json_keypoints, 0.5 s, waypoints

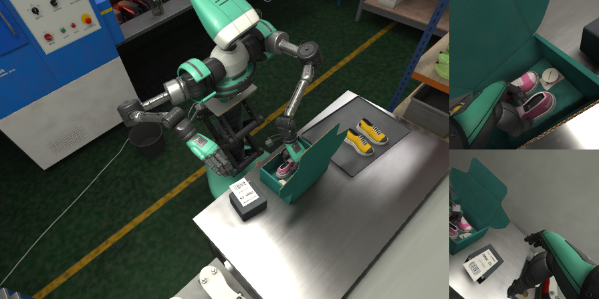R 422 -419 1203, 25 4 -97, 95 18 25, 96, tips 15 -12 123, 21 106 124, 4 106 125, -13 107 122, -28 104 102. L 506 -99 952, -22 1 -98, -97 3 22, 29, tips 15 -24 124, 23 -67 125, 6 -69 125, -10 -42 56, -22 -41 51. Base. Camera 941 -730 2065, -50 34 -79, 66 74 -10
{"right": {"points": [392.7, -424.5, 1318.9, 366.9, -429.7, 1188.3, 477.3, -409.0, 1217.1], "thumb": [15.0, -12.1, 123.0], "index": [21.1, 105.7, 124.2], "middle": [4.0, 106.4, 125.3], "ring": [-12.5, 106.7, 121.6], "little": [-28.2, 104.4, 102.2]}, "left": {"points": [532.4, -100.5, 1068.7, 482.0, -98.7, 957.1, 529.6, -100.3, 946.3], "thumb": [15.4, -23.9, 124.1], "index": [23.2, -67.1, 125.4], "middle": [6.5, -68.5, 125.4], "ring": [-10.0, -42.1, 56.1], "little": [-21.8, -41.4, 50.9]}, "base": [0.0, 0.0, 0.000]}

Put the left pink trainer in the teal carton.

{"right": {"points": [392.0, -425.3, 1318.7, 366.3, -430.4, 1188.0, 476.7, -409.8, 1216.9], "thumb": [14.9, -12.0, 123.1], "index": [21.1, 105.6, 124.3], "ring": [-12.6, 106.7, 121.6], "little": [-28.2, 104.3, 102.2]}, "left": {"points": [531.1, -99.7, 1058.4, 488.3, -98.2, 945.0, 521.5, -99.3, 937.6], "thumb": [16.4, -42.2, 119.2], "index": [22.2, -58.2, 123.2], "middle": [6.0, -58.1, 121.7], "ring": [-10.4, -41.6, 56.7], "little": [-21.1, -40.6, 51.6]}}
